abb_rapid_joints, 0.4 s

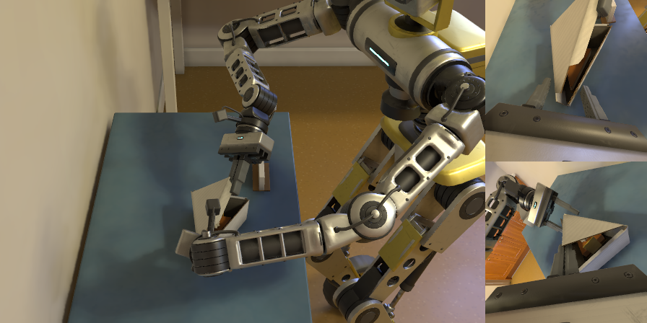R joints 61 35 -81 118 -154 45 78, 459 41 866, 57 65 -51, 48 -76 -44, 1. L joints 63 20 -49 39 -81 92 -119, 554 116 806, -20 -73 -66, -81 50 -31, 56. Torso joints 330. Base. Camera 870 1052 1835, -30 -71 -63, -92 39 0
T_ROB_R: MoveAbsJ [60.9,34.6,-81.1,117.7,-153.9,45.3,77.8], vmax, fine, tool0;
T_ROB_R: g_MoveTo 0.8;
T_ROB_L: MoveAbsJ [62.9,19.5,-49.0,39.3,-80.6,91.7,-118.6], vmax, fine, tool0;
T_ROB_L: g_MoveTo 56.4;
Set_torso [330.1];
Set_base [0.0,0.0,0.0];

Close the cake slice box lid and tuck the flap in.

T_ROB_R: MoveAbsJ [66.3,34.6,-86.8,117.6,-155.8,46.1,67.9], vmax, fine, tool0;
T_ROB_R: g_MoveTo 0.0;
T_ROB_L: MoveAbsJ [62.9,19.5,-49.0,39.3,-80.6,91.7,-118.7], vmax, fine, tool0;
Set_torso [330.9];
Set_base [-0.1,0.0,0.0];
